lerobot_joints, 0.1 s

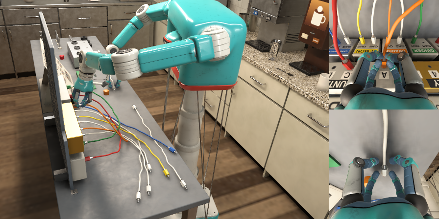R joints 39 66 -80 79 98 -44 -127, 380 -428 16, -1 24 -97, -75 64 16, 36, tips 0 -24 123, 24 0 123, 0 25 123, -25 0 123. L joints 77 22 -84 72 69 -73 38, 534 67 184, 23 6 -97, -83 53 -16, 12, tips 0 10 122, 9 0 122, 0 -15 123, -16 0 123. Torso joints 641. Base. Camera 410 1248 881, -18 -83 -52, -98 17 6
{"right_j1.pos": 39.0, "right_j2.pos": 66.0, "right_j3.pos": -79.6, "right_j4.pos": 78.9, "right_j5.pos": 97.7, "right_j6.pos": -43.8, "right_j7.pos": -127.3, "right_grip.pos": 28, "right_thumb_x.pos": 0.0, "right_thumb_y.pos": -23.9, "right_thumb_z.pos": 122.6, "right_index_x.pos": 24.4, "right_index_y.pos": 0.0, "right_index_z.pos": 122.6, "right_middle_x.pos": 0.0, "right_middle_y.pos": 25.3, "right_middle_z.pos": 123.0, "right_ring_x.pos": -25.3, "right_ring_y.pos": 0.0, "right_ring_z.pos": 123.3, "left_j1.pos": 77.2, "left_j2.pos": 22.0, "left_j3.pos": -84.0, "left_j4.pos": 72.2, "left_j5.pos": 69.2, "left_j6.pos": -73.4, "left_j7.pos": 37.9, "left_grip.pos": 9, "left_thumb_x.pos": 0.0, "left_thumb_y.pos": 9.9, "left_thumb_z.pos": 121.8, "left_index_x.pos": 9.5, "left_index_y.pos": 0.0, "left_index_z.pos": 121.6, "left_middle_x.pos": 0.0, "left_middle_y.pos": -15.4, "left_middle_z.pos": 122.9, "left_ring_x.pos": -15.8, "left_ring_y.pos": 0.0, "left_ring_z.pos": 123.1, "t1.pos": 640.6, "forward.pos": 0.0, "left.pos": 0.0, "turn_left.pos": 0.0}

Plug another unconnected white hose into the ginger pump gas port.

{"right_j1.pos": 38.7, "right_j2.pos": 65.4, "right_j3.pos": -79.5, "right_j4.pos": 78.0, "right_j5.pos": 98.3, "right_j6.pos": -44.0, "right_j7.pos": -128.2, "right_grip.pos": 28, "right_thumb_x.pos": 0.0, "right_thumb_y.pos": -23.4, "right_thumb_z.pos": 123.7, "right_index_x.pos": 23.0, "right_index_y.pos": 0.0, "right_index_z.pos": 123.6, "right_middle_x.pos": 0.0, "right_middle_y.pos": 22.7, "right_middle_z.pos": 123.0, "right_ring_x.pos": -22.7, "right_ring_y.pos": 0.0, "right_ring_z.pos": 123.3, "left_j1.pos": 77.3, "left_j2.pos": 21.7, "left_j3.pos": -83.9, "left_j4.pos": 71.4, "left_j5.pos": 69.3, "left_j6.pos": -73.4, "left_j7.pos": 37.6, "left_grip.pos": 0, "left_thumb_x.pos": 0.0, "left_thumb_y.pos": -13.9, "left_thumb_z.pos": 104.0, "left_index_x.pos": -22.1, "left_index_y.pos": 0.0, "left_index_z.pos": 93.8, "left_middle_x.pos": 0.0, "left_middle_y.pos": 20.4, "left_middle_z.pos": 94.8, "left_ring_x.pos": 21.2, "left_ring_y.pos": 0.0, "left_ring_z.pos": 94.0, "t1.pos": 640.4, "forward.pos": 0.0, "left.pos": 0.0, "turn_left.pos": 0.0}
